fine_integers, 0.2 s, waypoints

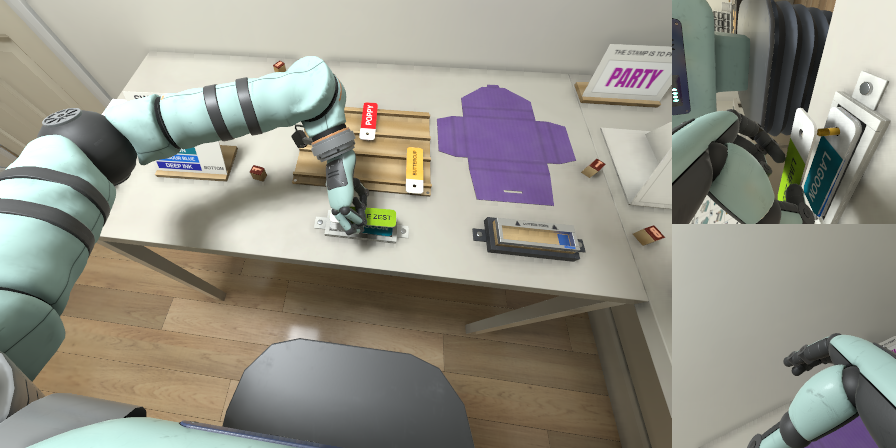R 488 -148 352, 58 70 -42, 78 -62 3, 81, tips 13 -10 103, 18 89 104, 3 90 105. L 403 2 47, -4 -58 -81, 100 -2 -3, 15, tips 14 -19 90, 14 -58 93, 5 -37 59. Base. Camera 183 10 459, 44 9 -90, 13 -99 -3
48770,-14764,35177,-20849,-10309,-13630,8060,1260,-1033,10330,1784,8897,10428,338,8962,10529,40270,225,4715,18871,18693,-6372,1539,1389,-1934,9049,1393,-5798,9266,547,-3667,5880,0,0,0

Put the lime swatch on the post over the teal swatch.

48762,-14769,35174,-20849,-10309,-13627,8060,1258,-1031,10331,1785,8896,10429,337,8960,10529,40282,273,3622,19013,18762,-6498,1190,1377,-2059,8968,1411,-5407,9124,545,-3667,5870,13,-3,-4
